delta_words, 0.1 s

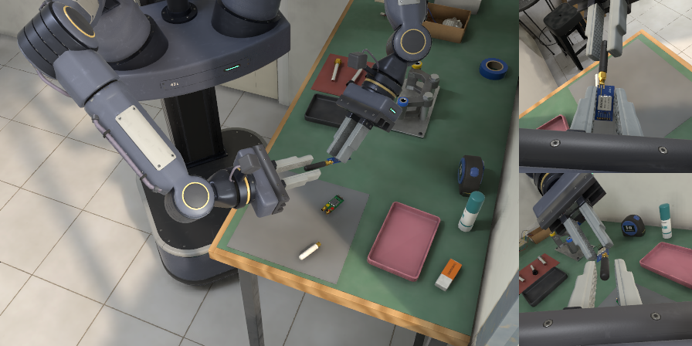R 52 705 607, 87 21 44, 39 25 -89, 20. L 108 710 647, -56 58 -59, -49 34 80, 19. Camera 863, -4 76 65, 100 5 0

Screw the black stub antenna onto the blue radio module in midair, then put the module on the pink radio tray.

R near 1 tipnear 25 ccw 6 tipright 12 L right 0 close 19
